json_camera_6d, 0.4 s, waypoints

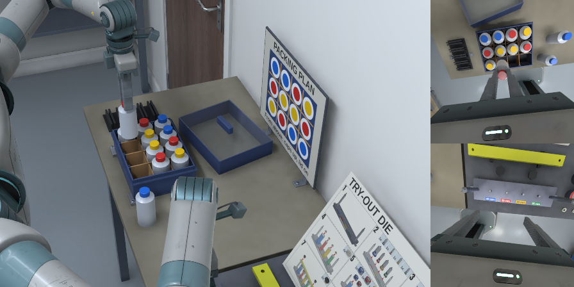R -38 291 1238, -1 77 64, 30 61 -73, 128. L -236 -110 1698, -1 77 64, 35 60 -72, 25. Base. Camera 1228, 1 -77 -64
{"right": {"position": [-0.038, 0.291, 1.238], "rotation": [0.953, -0.184, 0.242, 0.304, 0.609, -0.733], "gripper": 0.128}, "left": {"position": [-0.236, -0.110, 1.698], "rotation": [0.937, -0.215, 0.275, 0.349, 0.599, -0.721], "gripper": 0.025}, "base": [0.000, 0.000, 0.000]}

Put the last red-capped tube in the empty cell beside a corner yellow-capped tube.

{"right": {"position": [-0.038, 0.291, 1.238], "rotation": [0.953, -0.185, 0.241, 0.303, 0.609, -0.733], "gripper": 0.128}, "left": {"position": [-0.236, -0.071, 1.732], "rotation": [0.938, -0.215, 0.273, 0.347, 0.602, -0.719], "gripper": 0.021}, "base": [0.000, 0.000, 0.000]}
